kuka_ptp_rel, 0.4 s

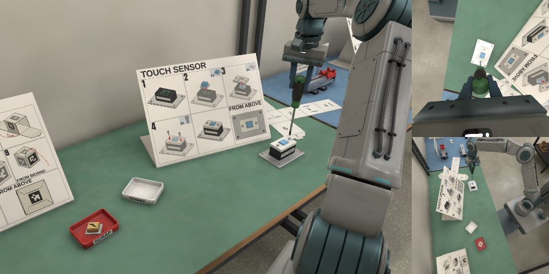R joints 80 36 33 73 -20 75 -147, 352 -511 242, 0 -2 -100, 98 18 0, 32. Torso joints 459. Base. Camera 29 373 636, 50 -67 -54, -79 -61 2

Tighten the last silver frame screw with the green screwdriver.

PTP_REL {A1 0.12, A2 0.88, A3 0.15, A4 0.16, A5 -0.56, A6 -0.85, A7 -1.83}
GRIP(25.7)
